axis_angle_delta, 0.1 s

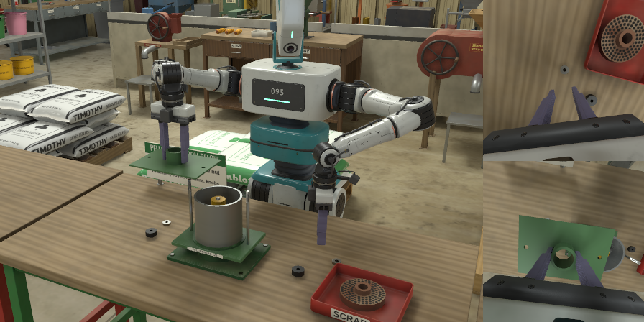R 554 -143 292, 0 0 -100, -6 100 0, 56. L 442 297 83, 0 0 -100, 92 39 0, 44. Base. Camera 1768 793 879, -80 -47 -37, -50 87 -1

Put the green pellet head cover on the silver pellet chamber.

right position: 0.2 5.2 0.4; rotation: 0.31 -0.77 0.55 0.3; gripper: 4.6
left position: -0.6 3.5 -2.9; rotation: 0.00 0.00 1.00 2.0
base: 0.0 0.0 0.0
